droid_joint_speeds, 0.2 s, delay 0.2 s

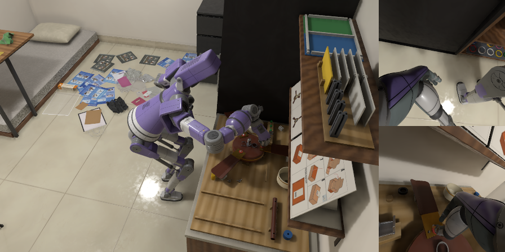R joints 145 58 -99 108 63 -96 107, 580 -303 897, 12 9 -99, 54 -84 -1, 3, tips 16 34 124, 15 61 125, 7 43 74, -10 40 66. L joints -8 41 4 95 65 -58 14, 122 313 439, -59 -53 -61, -65 -13 75, 96, tips 15 12 123, 21 -106 124, 4 -106 125, -13 -107 122. Torso joints 246. Base. Camera 158 -1440 2181, 0 71 -71, 100 -1 -1

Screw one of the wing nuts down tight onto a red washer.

[0.18, 0.24, -0.14, -0.16, 0.60, 0.93, -2.49, 0.96, 0.000, 0.000, 0.000, 0.000, 0.000, 0.000, 0.000, 0.000, 0.000, 0.000, 0.000, 0.000, -0.02, 0.01, 0.02, 0.04, 0.01, 0.00, 0.01, 0.00, 0.000, 0.000, 0.000, 0.000, 0.000, 0.000, 0.000, 0.000, 0.000, 0.000, 0.000, 0.000, -0.009, 0.000, 0.000, 0.00]
